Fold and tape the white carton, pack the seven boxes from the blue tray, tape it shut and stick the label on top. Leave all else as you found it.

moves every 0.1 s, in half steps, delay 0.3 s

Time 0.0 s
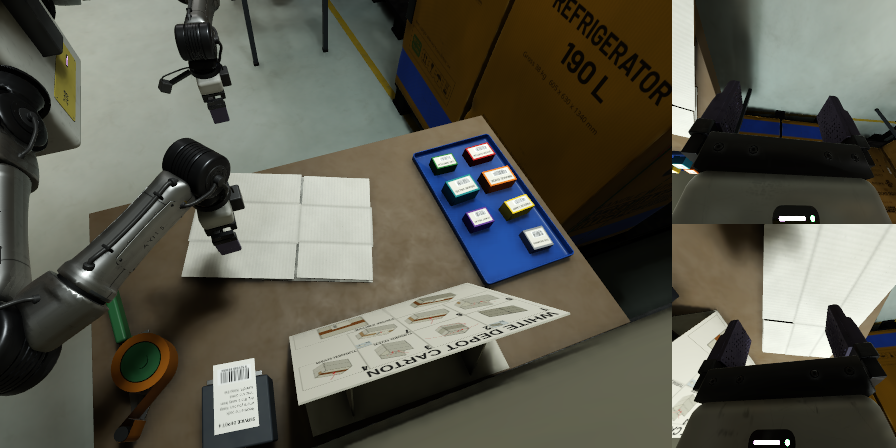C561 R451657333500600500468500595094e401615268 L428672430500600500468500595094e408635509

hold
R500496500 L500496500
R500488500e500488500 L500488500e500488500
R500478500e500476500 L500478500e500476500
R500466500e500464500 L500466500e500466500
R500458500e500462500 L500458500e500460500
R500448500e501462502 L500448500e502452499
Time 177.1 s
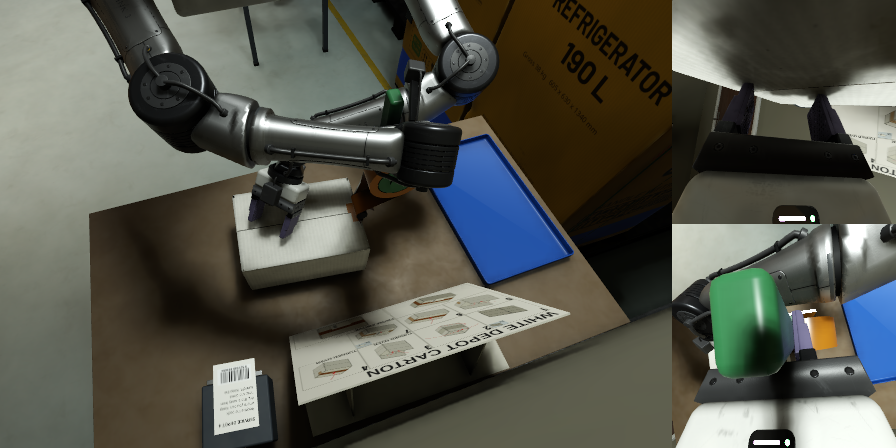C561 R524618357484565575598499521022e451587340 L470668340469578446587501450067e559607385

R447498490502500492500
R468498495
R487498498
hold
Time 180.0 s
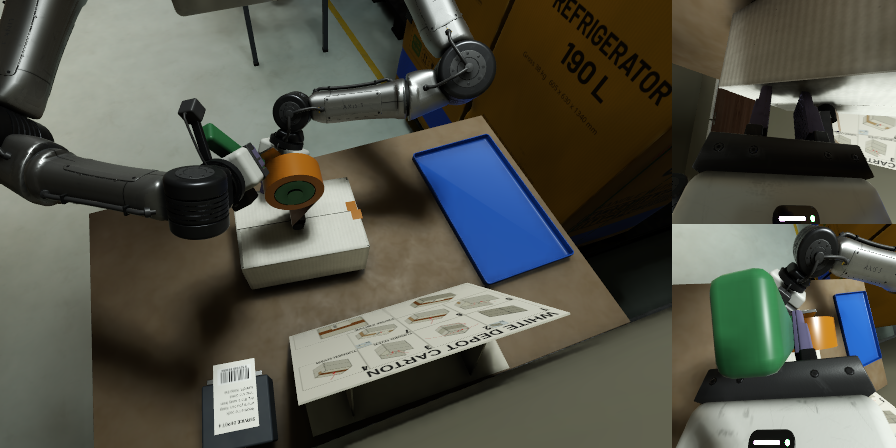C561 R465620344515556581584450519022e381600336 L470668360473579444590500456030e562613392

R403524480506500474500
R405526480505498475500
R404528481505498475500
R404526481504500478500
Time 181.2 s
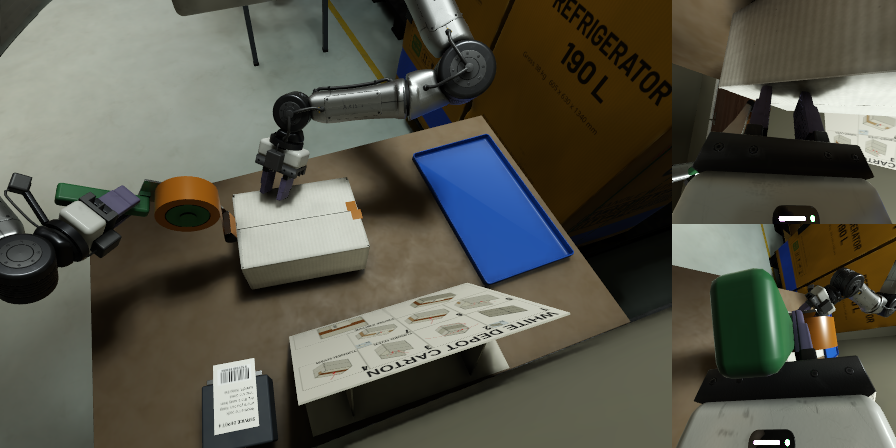C561 R415633334535537586557418512022e346600355 L470668360473579444590500456030e562613392

R505502502500500496500
R505510502
R503520501
R500532500
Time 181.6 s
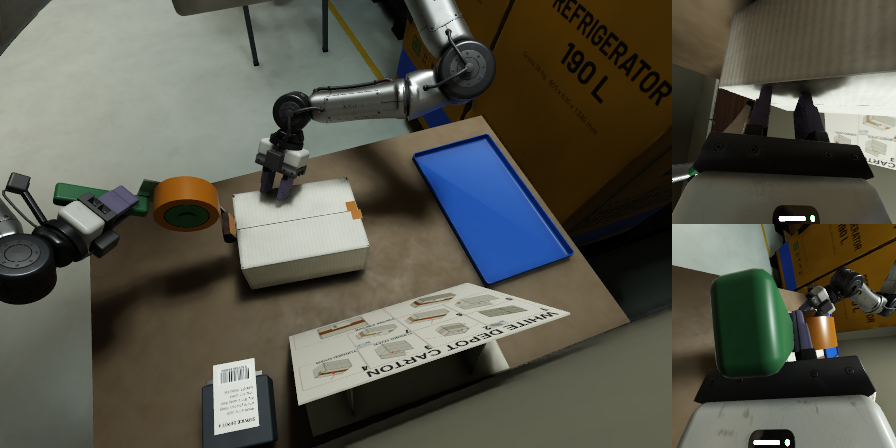C561 R415633333535538586557419512022e346600355 L470668360473579444590500456030e562613392

R500538500
R506544503
R505534502
R505524502
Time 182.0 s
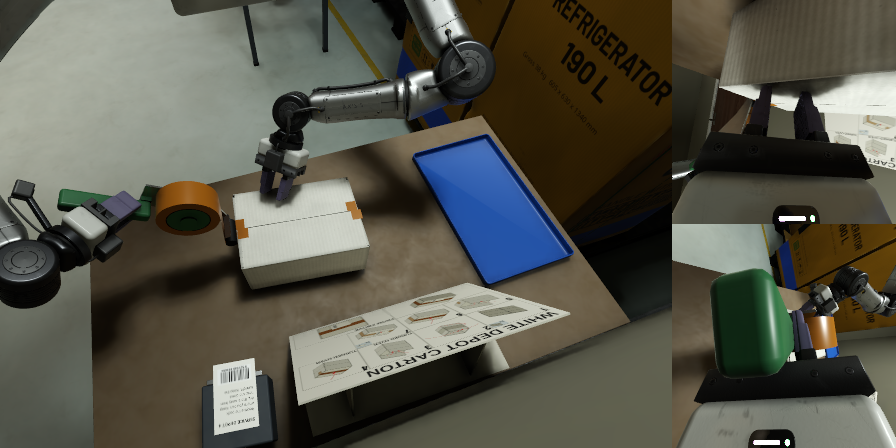C561 R414638333535538586556418513022e347601355 L470668360473579444590500456030e562613392

R507516501502500495500
R515498503501500502500
R528482505498500510500
R534474509496500514500
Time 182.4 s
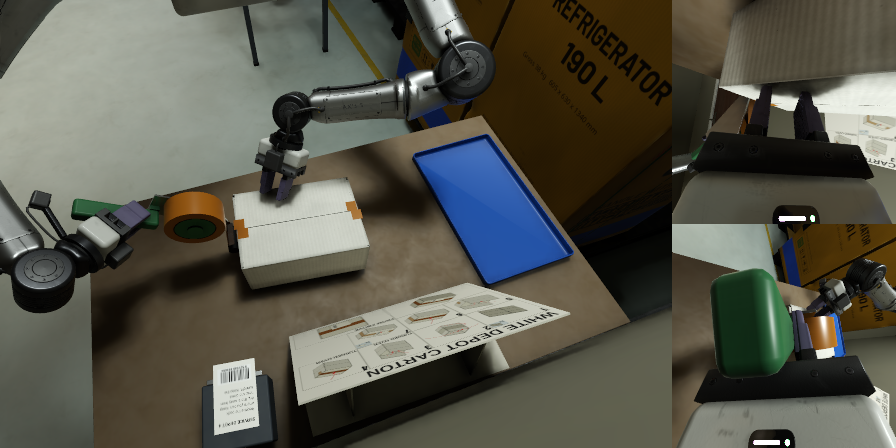C561 R415644333535538586557419513022e349605355 L470668360473579444590500456030e562613392

R536474508499500514500
R536474508498500513500
R538476507498500513500
R539478509498502513500
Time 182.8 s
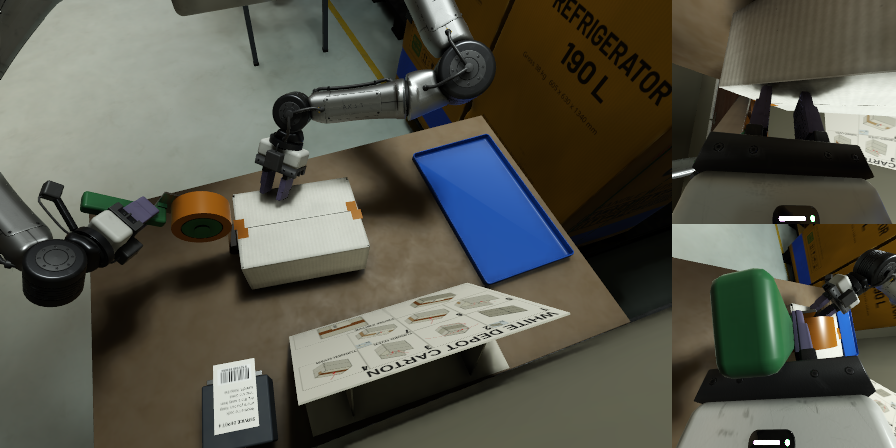C561 R419642334530545584567427515022e350604354 L470668360473579444590500456030e562613392

R539480509498502510500
R529488507499502503500
hold
hold
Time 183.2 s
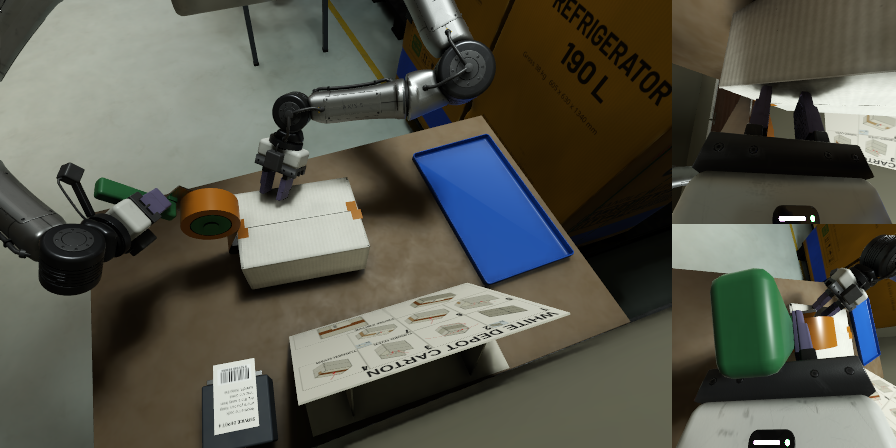C561 R425638336522551583576438517022e354602350 L470668360473579444590500456030e562613392

hold
R490500498
R472502495
R460504492
R454502491 L501498502500500500470
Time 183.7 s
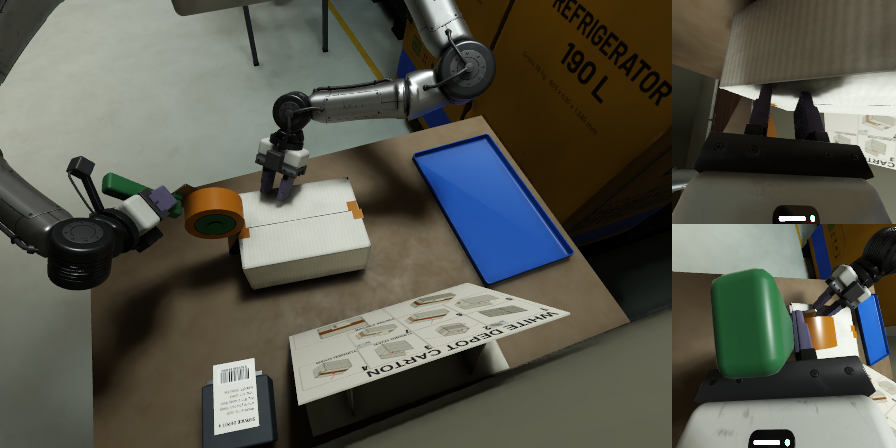C561 R428637336520554582580443518022e355602349 L470668360474579444590499456030e562613392

R445500482490502498500 L508474502503500501500
R437496475478504498500 L515448503504498503500
R438500470470506498500 L524444503510494506500
R446508468464506497500e456462524 L530460502516490509500e534466504
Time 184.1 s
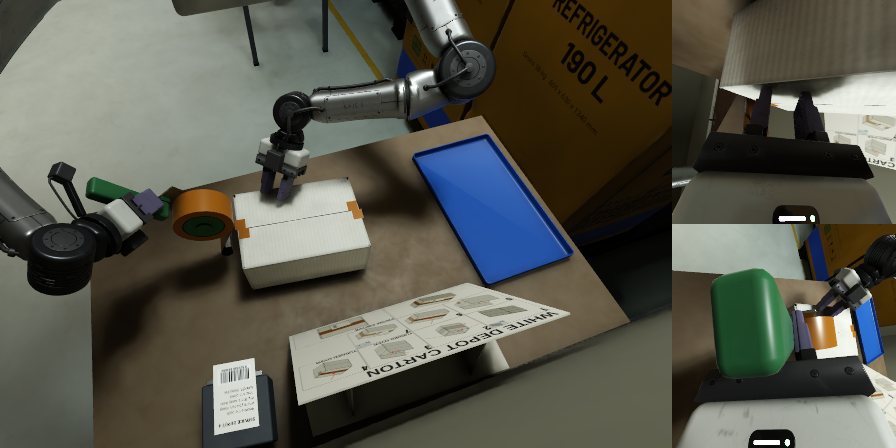C561 R422638335522552583578439517022e351601351 L470668360473579444590500456030e562613392

R455518467462506498500 L535476502520486512500e537470510
R461526462461506498500 L541482501522486511500
R470534461462506498500 L544488501522486511500
R479540461461506496500 L546492500522486511500
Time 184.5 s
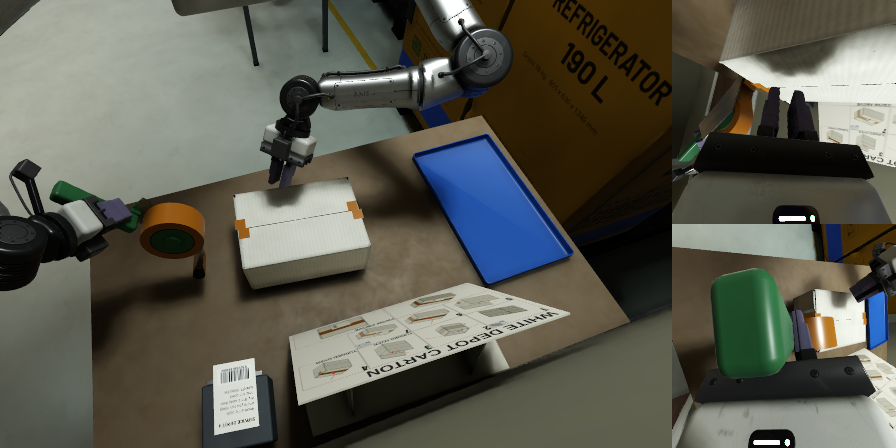C561 R408639329526567570578443526022e342594356 L475658361472581449591506460010e568607392

R485544460461506496500 L544494501522486511500
R487546459461506498500 L543492500522486511500
R490546460461506498500 L543492500520486512500
R490544460460506497500 L543492500520486512500
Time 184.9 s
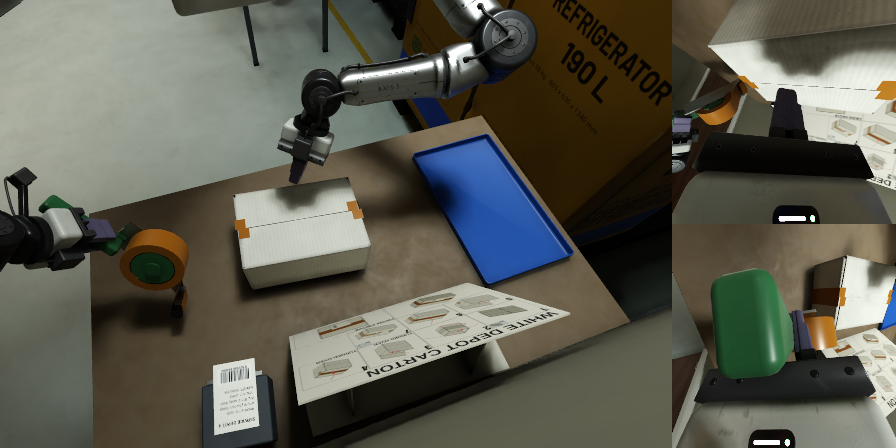C561 R402646321529583547579451537022e337591361 L484655361470586459594520472000e577602397

R490544460460506497500 L543494500522486511500
R490544460460506497500 L543494500522486511500e531472524
R492544459460506497500 L543492500522486511500
R492544459460508497500 L544492501522486511500
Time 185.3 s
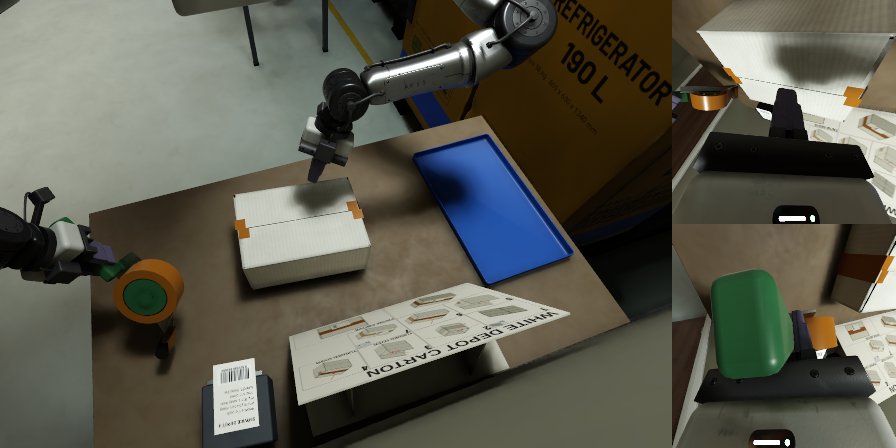C561 R399656313532593520581463546022e334591364 L493654362466589469594531485000e585598403

R491544462461508496500 L543492500522486511500
R491544462461506496500 L543490500520486512500
R492544464461506498500 L543490500520486512500
R493546465459508499500 L539492502520488512500
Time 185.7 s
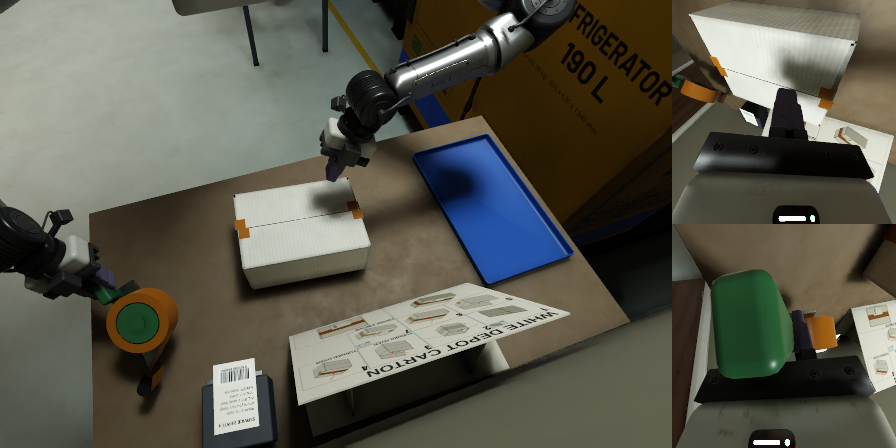C561 R398664305533594495582474550022e333593367 L501652362462590478592539499000e591593408

R494548472460508497500 L525496500513492507500
R495552478461506496500
R496566484469504496500
R499578489480502497500
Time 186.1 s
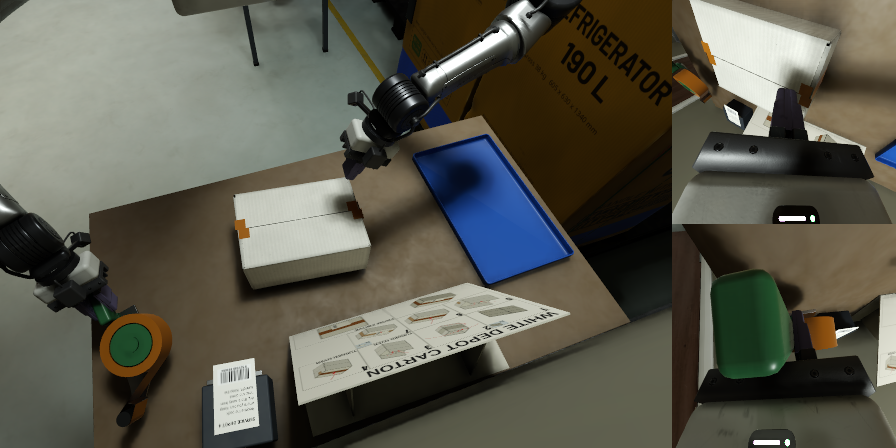C561 R395675296532588464585489551022e333598369 L511650362455589489587546516000e596590415

R502566495490502498500
R502544495496502500538
R500520496
R499506498497500499500
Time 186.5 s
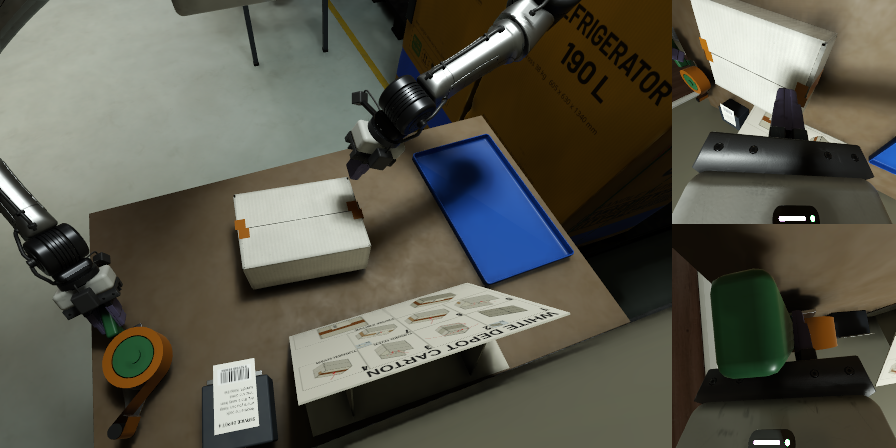C561 R394689293533577446587498550022e337609372 L512650362454588490586547518000e596590415

hold
hold
hold
hold
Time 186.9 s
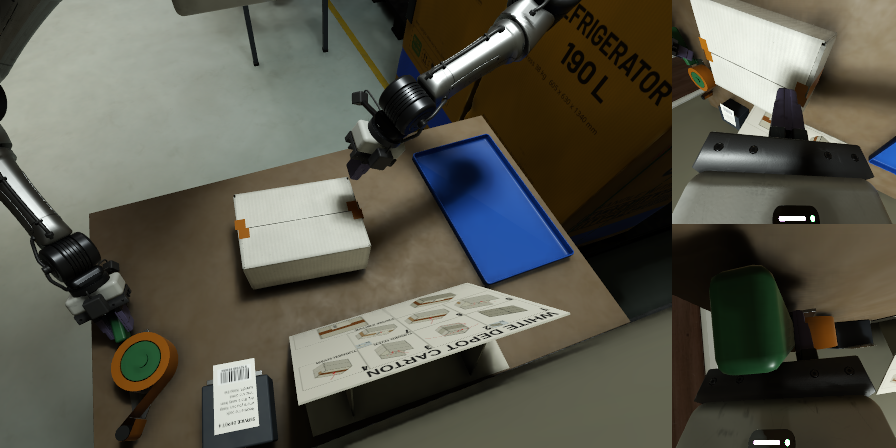C561 R395695292532576444587500550028e340613373 L512650362454588490587547518000e596590415

hold
hold
R500500500
hold
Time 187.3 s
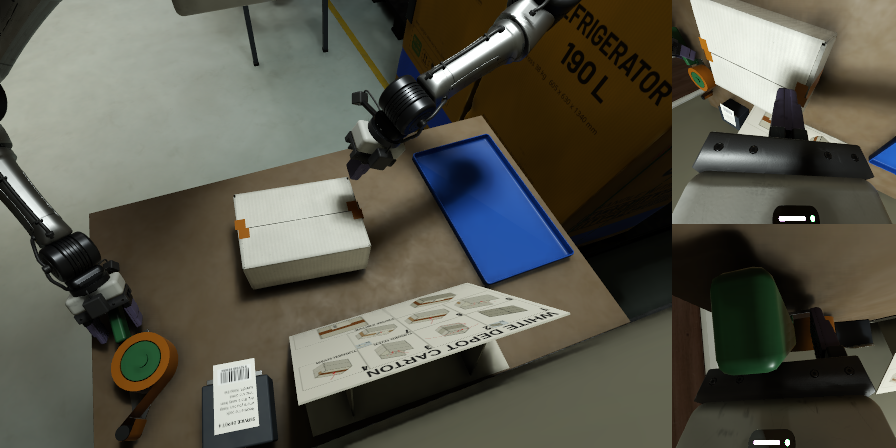C561 R395695292532576444587500550060e340614373 L512650362454588490587547518000e596590415

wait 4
R501498497
hold
hold
hold
R499502503 L478502501490508494530
R496502502500498500460 L454506502477516487500
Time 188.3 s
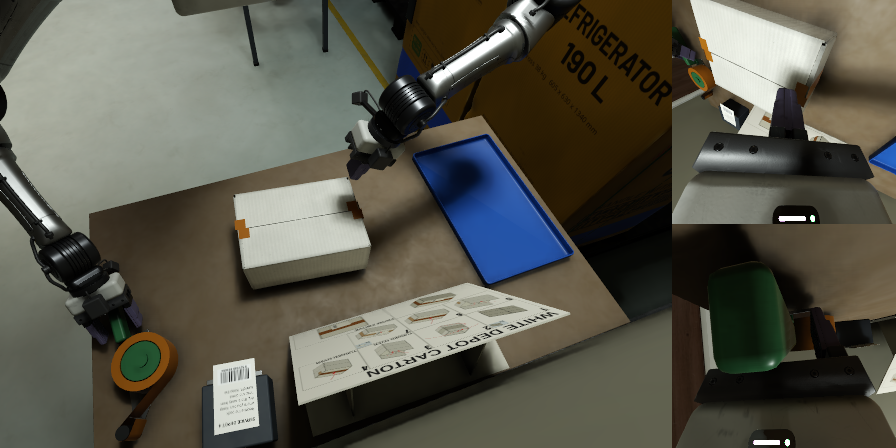C561 R395695292532576444587500550060e340613372 L512650362454588490587547518000e596590415

R496502502500498500460 L438508504471520484500e471514459
R496500500500500500460 L442506502469518485500e467516459
L444504501469518485500
L444506501471520484500
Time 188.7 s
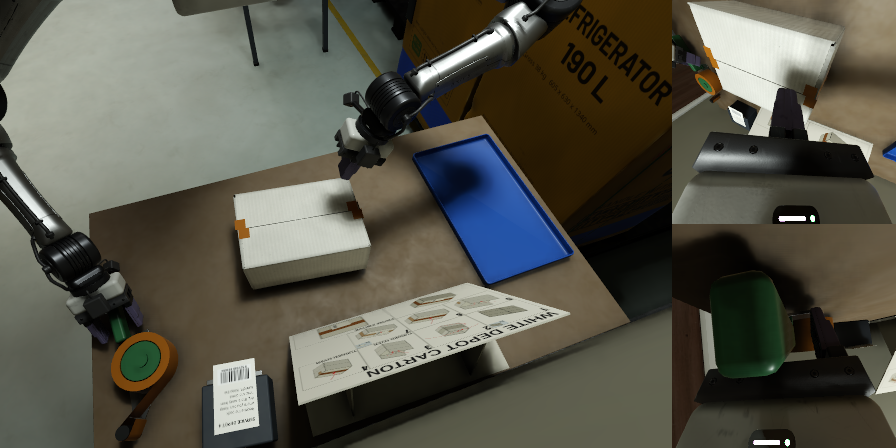C561 R395695292533576444587500550060e340613373 L508651362458589486589544510000e594591412

R500498500500500500460 L440506503471520484500
R499498498500500500460 L441506500471518484500
R500500500500500500466 L442506502471518484500
L444508501471520484500
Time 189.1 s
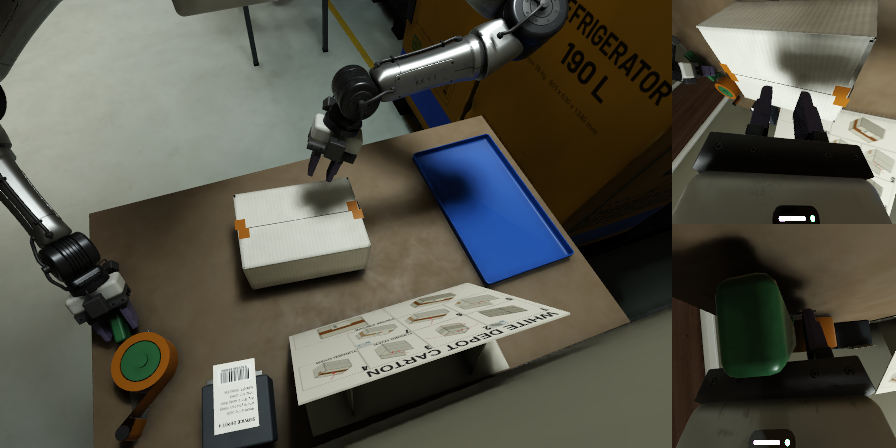C561 R394695292533576444587500550038e339613373 L494652362466589470594531486030e587595404

L444516498471520484500e444526464
L445524495471518484500e445530469
L446538493475516486500e443534474
L451548492481512490500
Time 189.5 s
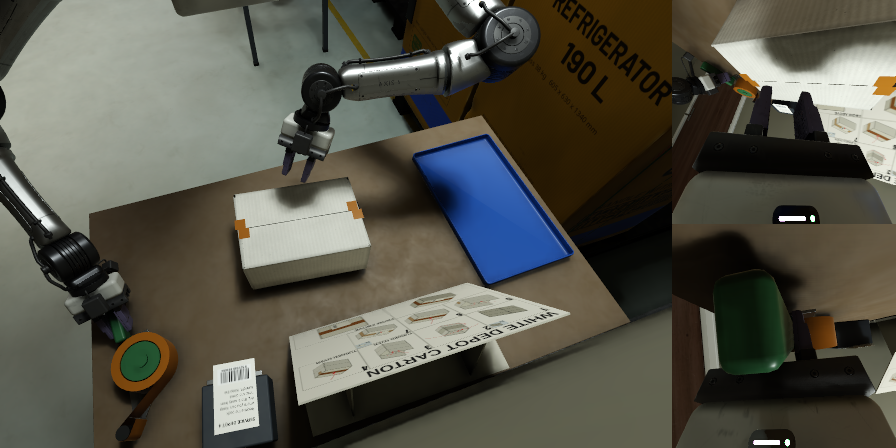C561 R394695292533576444587500550022e339613373 L482654362471585456593515468030e576602396

L471544493490506494500
L490536498
L500532500
L501530502
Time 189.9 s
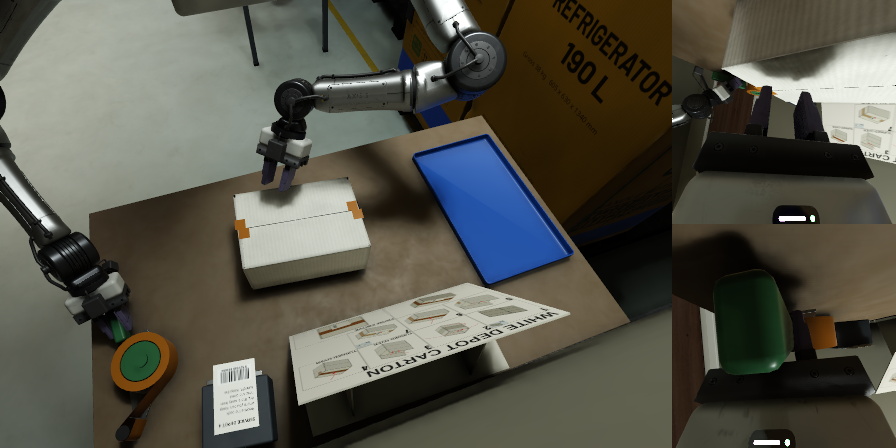C561 R394695292533576444587500550022e340613373 L472661361473580446591501458030e564608390

L500518500
hold
L502506499500500500500
hold
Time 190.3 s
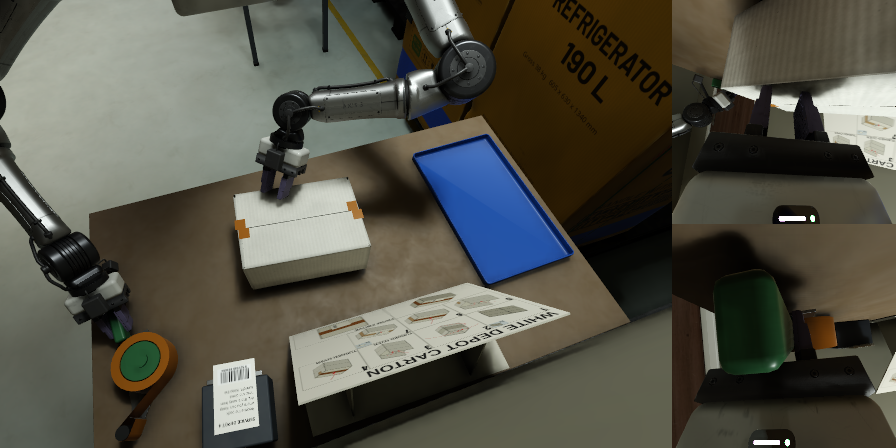C561 R394695292533576444587500550022e339613373 L470668361474579445590500457030e562613392

hold
R504456503
R509412504
R517384502505500502500e463430490
R525386509511500503500
R541392517518502504500
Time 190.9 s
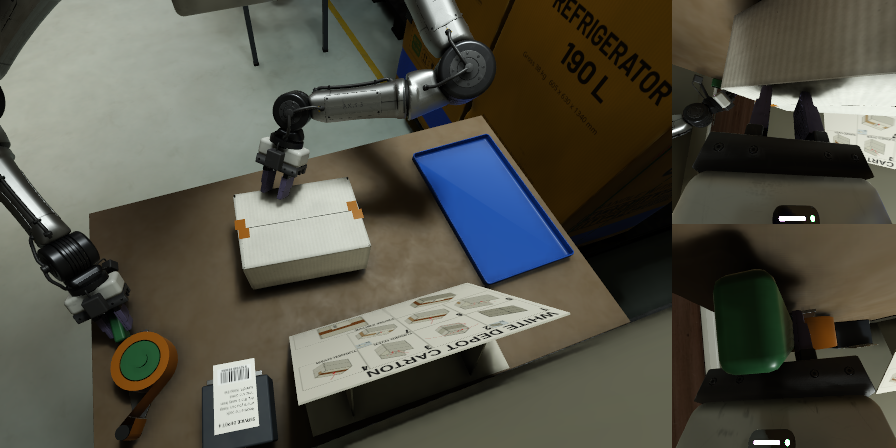C561 R394693293532577445587500550022e338612373 L470668361474579444590499457030e562613392

R552402524523504506500
R563408528526504506500
R568414529525504505500
R574418533525502505500
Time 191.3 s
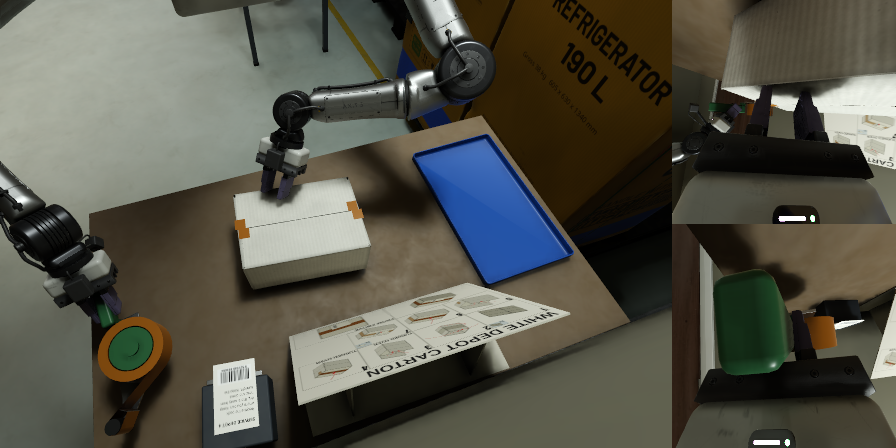C561 R398673295529582450587500550022e333599370 L470668361474579444590499457030e562613392

R575420534526502506500
R574420533526504506500
R574418533526504506500
R577422534526502506500e562500442
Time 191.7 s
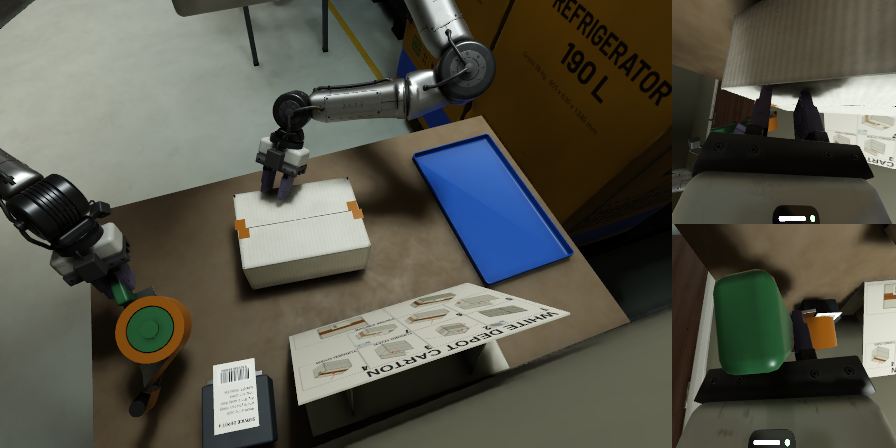C561 R412654303521593469589495546022e337597364 L470668361474579444590499457030e562613392

R582424535526502506500e572498439
R587432535526504506500
R593442534526504506500
R598454531524504507500e597496443
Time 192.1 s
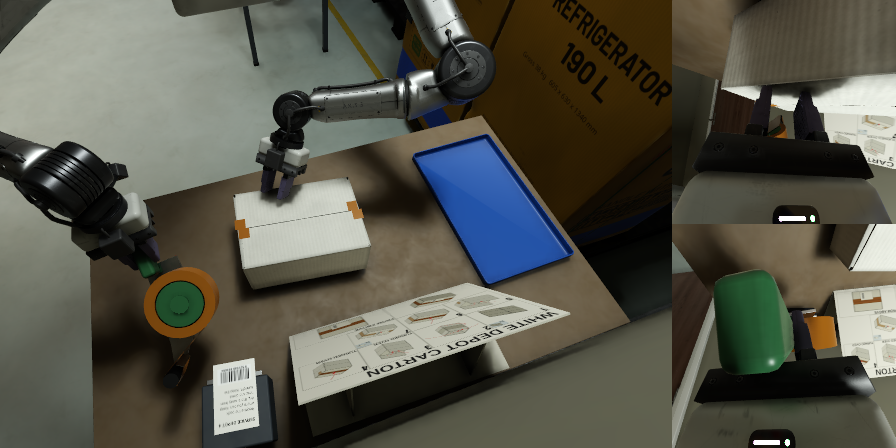C561 R427638310514598489590492542022e348599353 L470668361474579444590499457030e562613392

R602462529523502506500e594470443
R604472528519502506500e591462449
R605480527514502504500e593466457
R609486525511502503500e597474466
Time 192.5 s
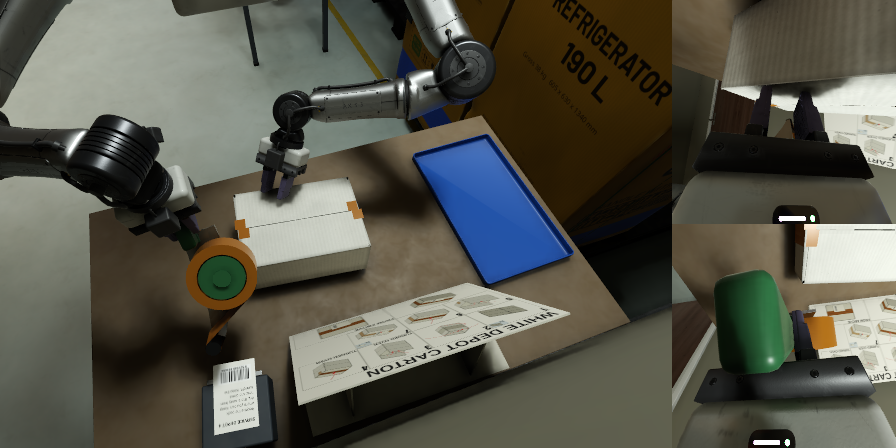C561 R446627318507599509592491538022e368599340 L470668361474579444590499457030e562613392

R608490524512502501500e600486476
R606490525512502501500e603496485
R606490525510502502500e601484489
R608488524510502502500e603472493
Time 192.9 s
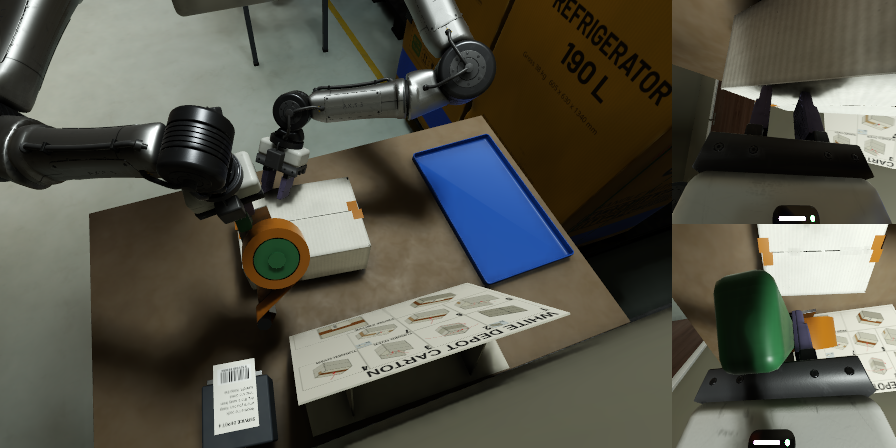C561 R465623324502598520593491536022e388592331 L470668361474579444590499457030e562613392

R608488524510502502500e605476501
R608488524511502503500e608486510
R606488525513502502500e611490517
R606486525518502504500e617490528
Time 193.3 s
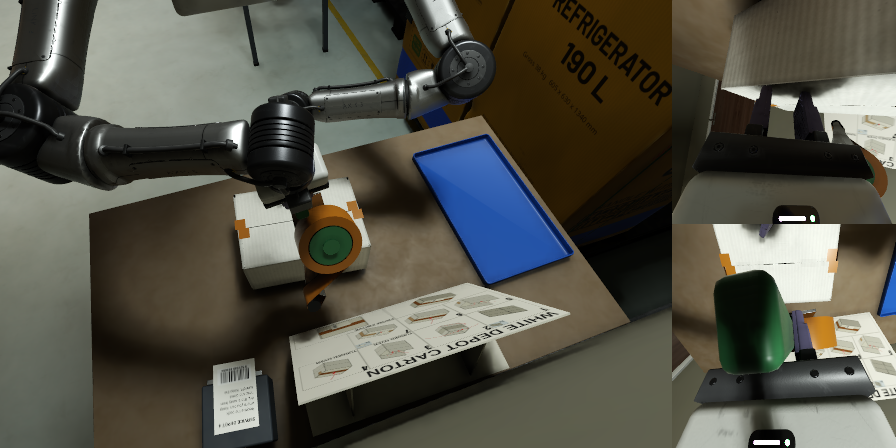C561 R490621330500595530594490533022e410589329 L470668361474579444590499457030e562613392

R606488529526502506500e624490540
R605494535530504509500e629490554
R597504541531504511500e625488564
R571524557532504510500e595500558
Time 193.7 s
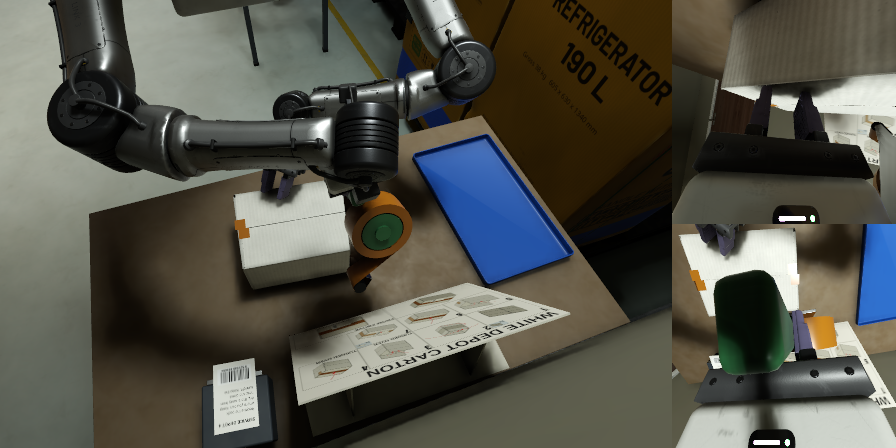C561 R513619335497591541595490531022e435586333 L470668361474579444590499457030e562613392

R541546571532504510500e550526546
R501562579532506510500e501556520
R476560574530504509500
R474538544
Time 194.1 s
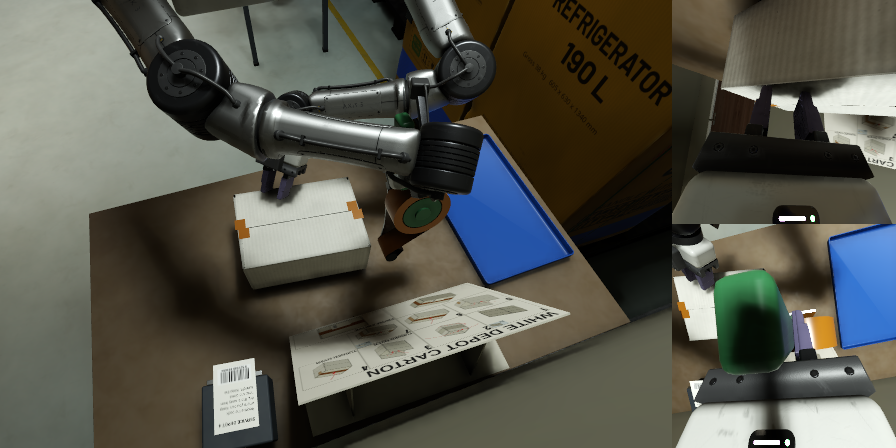C561 R532621345491579561596491526022e460585345 L470668361474579444590499456030e562613392

R490512515505502502500
hold
hold
R502504499498500510500
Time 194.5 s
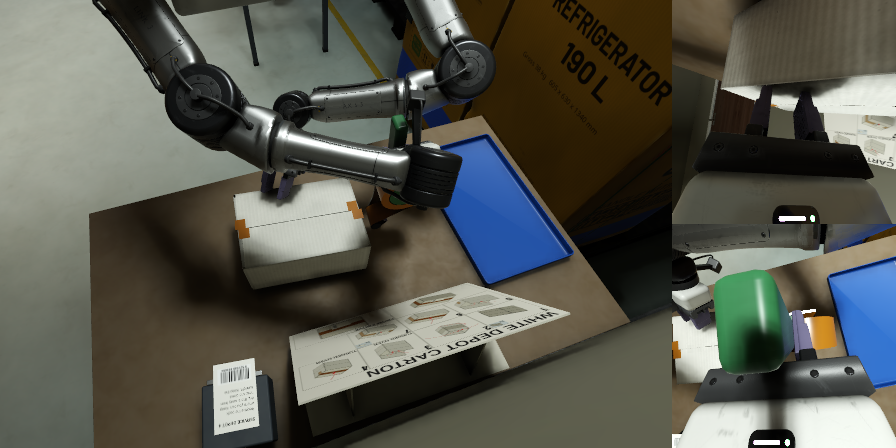C561 R530632359488565575597493522022e458596348 L470668361474579444590499457030e562613392

R504508498497500520500
R499504498497500515500
R488498495e490492490
R480496493e473494478
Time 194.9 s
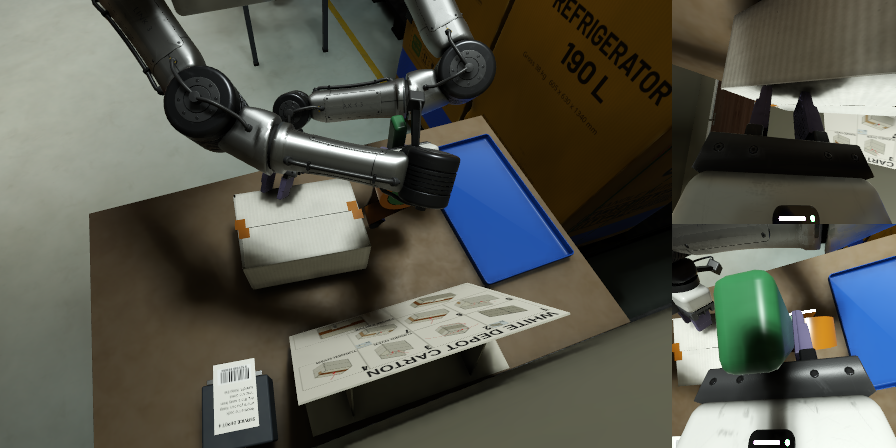C561 R530633359486565575598496521022e458596348 L470668361474579444590499457030e562613392

R478496493e475496479
Re490494490
R491496496
R495486496
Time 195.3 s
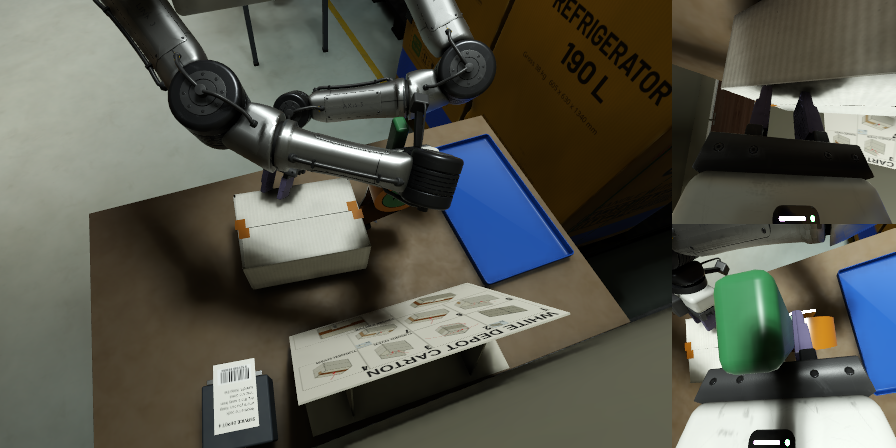C561 R528633359483565574598501521022e458595348 L470668361474579444590499456030e562613392

R496472497
R496462497
R495458498
R494460497
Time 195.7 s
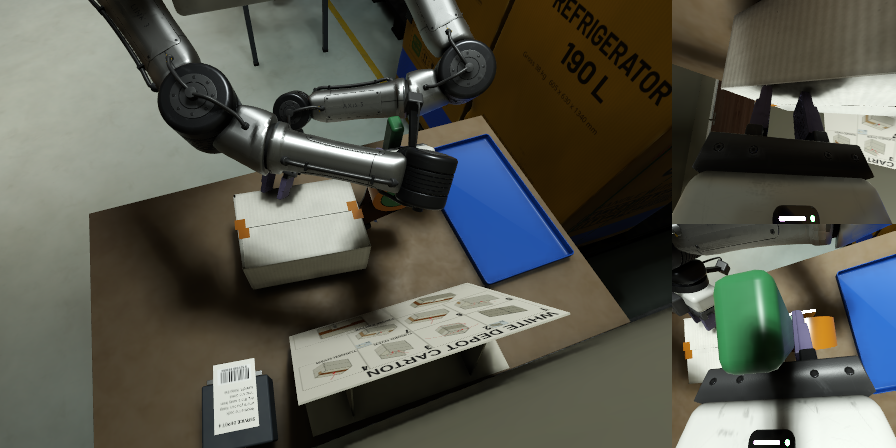C561 R527632358484565575598499521022e456594346 L470668361473579444590499456030e562613392

R494464497e502470490
R494470497499500507500e499468489
R491476496e497472490
R492484498499500503500e491484491
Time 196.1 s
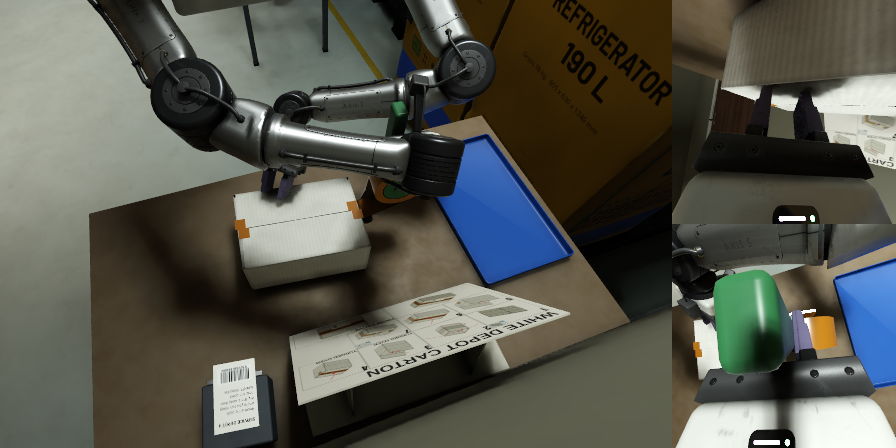C561 R528624358484565574598499521022e456591344 L470668361474579444590499456030e562613392

R492488498
R494494497502500499500
R492496498501500497500
R482498496502500495500
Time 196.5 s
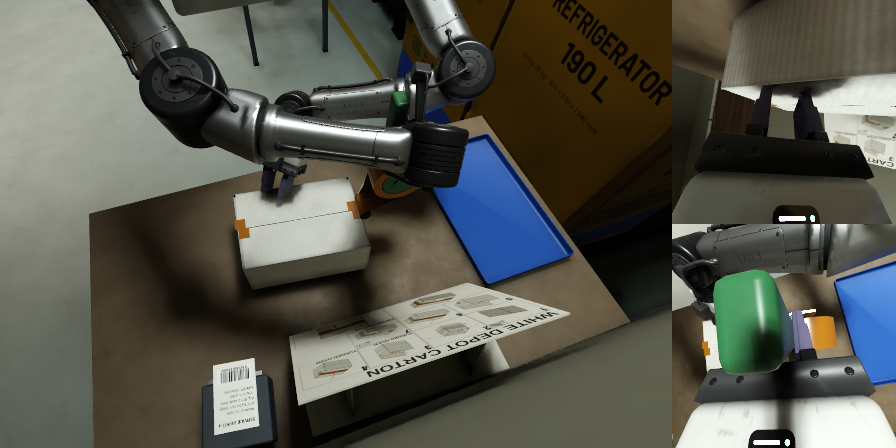C561 R526619358483565574598501521022e455586342 L470668361474579444590499456030e562613392

R469498494502500495500
R456498490502500495500
R447498490502500495500
R444498489502500492500
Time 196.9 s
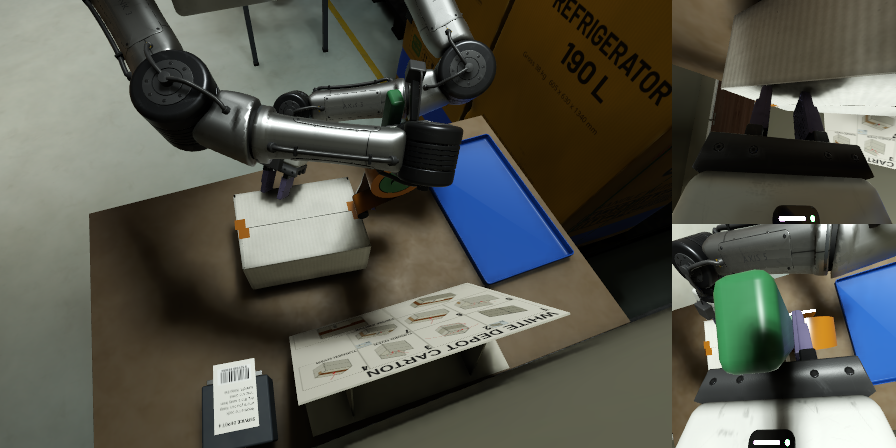C561 R525618358484565574598500522022e451586340 L470668361474579444590499457030e562613392

R447500490502500492500
R467500493502500495500
hold
hold
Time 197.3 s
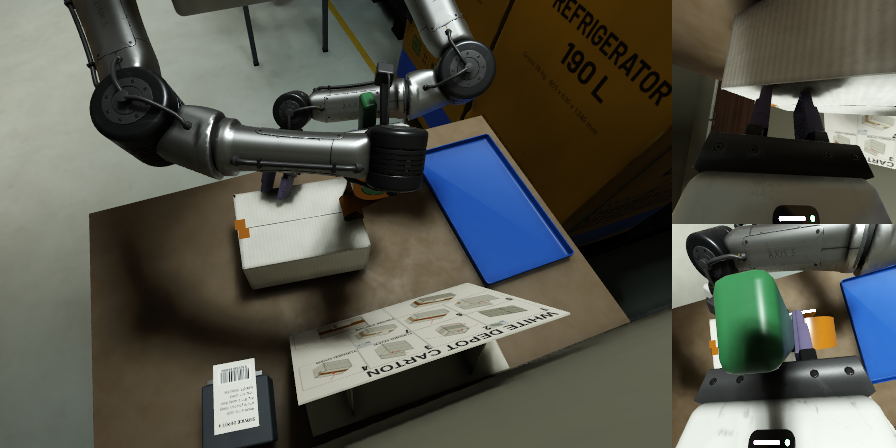C561 R515618356487565575598495521022e439589335 L470668360474579444590499457030e562613392

hold
hold
hold
R464502492503500489500
